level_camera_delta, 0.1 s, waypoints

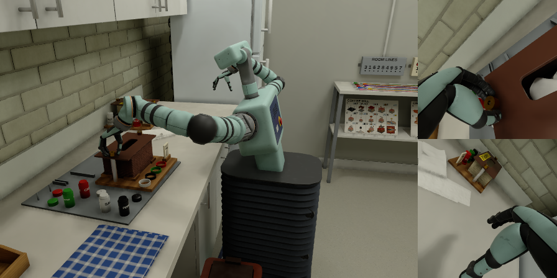R 75 447 1846, 0 100 0, -95 0 30, 81, tips 13 -10 103, 18 89 104, 3 90 105. L -359 498 1089, 1 100 0, 100 -1 0, 23, tips 11 -21 104, 20 -57 105, 5 -57 105. Base. Camera 640, 0 38 93, 100 1 0

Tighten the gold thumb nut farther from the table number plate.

R500500500500500500500t500500500 L499500499500445500497t500498500i500501500m500501500 B500500500
